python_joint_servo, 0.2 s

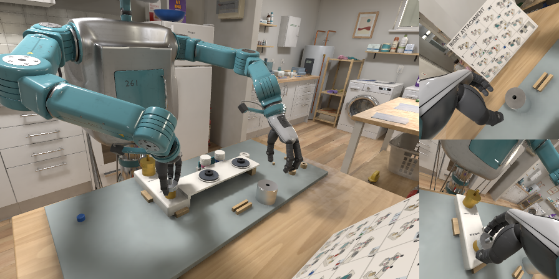R joints 81 29 -93 67 123 -77 -96, 473 -135 88, -1 3 -100, -57 82 3, 44, tips 15 17 125, 24 76 126, 6 76 125. L joints 87 27 -96 72 61 -48 43, 640 133 125, 2 0 -100, -97 26 -2, 52, tips 15 -13 125, 24 -80 126, 6 -80 125. Torso joints 373. Base. Camera 898 -439 436, -63 67 -39, 71 70 5
right.servo_j([1.416, 0.514, -1.620, 1.165, 2.139, -1.345, -1.669])
right.gripper.move(0.044)
right.move_thumb(0.015, 0.017, 0.125)
right.move_index(0.024, 0.076, 0.126)
right.move_middle(0.006, 0.076, 0.125)
left.servo_j([1.516, 0.468, -1.670, 1.256, 1.063, -0.838, 0.744])
left.gripper.move(0.052)
left.move_thumb(0.015, -0.013, 0.125)
left.move_index(0.024, -0.080, 0.126)
left.move_middle(0.006, -0.080, 0.125)
torso.move(0.373)
base.move(0.000, 0.000, 0.000)

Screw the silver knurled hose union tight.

right.servo_j([1.444, 0.306, -1.667, 0.895, 2.102, -1.652, -2.091])
right.move_index(0.024, 0.075, 0.126)
left.servo_j([1.517, 0.469, -1.670, 1.257, 1.064, -0.838, 0.743])
left.move_thumb(0.016, -0.013, 0.125)
left.move_index(0.024, -0.081, 0.126)
